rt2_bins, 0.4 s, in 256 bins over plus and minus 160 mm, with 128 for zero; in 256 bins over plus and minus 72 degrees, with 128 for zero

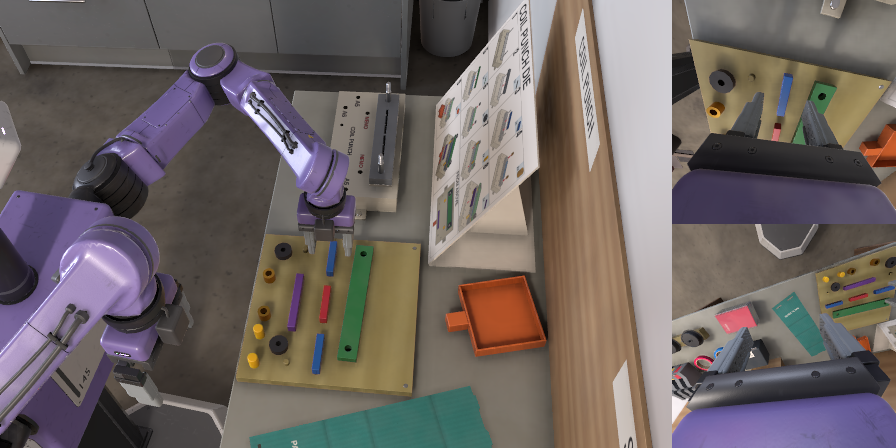R 346 -100 354, 0 1 -100, 1 100 1, 94. L 438 291 51, 0 0 -100, 99 11 0, 55. Base. Camera 677 -423 1148, -18 56 -81, 97 23 -6

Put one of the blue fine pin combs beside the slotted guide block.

0 128 128 128 128 128 128 0 129 128 124 128 128 128 188 128 128 128
